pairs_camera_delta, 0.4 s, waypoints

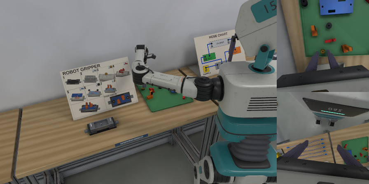R 557 -174 1124, 5 81 59, -100 3 5, 128. L 32 -54 1467, 6 81 58, 42 50 -76, 36. Base. Camera 868, -5 -81 -59

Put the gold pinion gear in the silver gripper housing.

R: position x=+0 y=+0 z=+0 | L: position x=-1 y=+25 z=+18 rotation rx=+0.6 ry=-0.1 rz=+0.3 | base forward=+0 left=+0 turn_left=+0.0
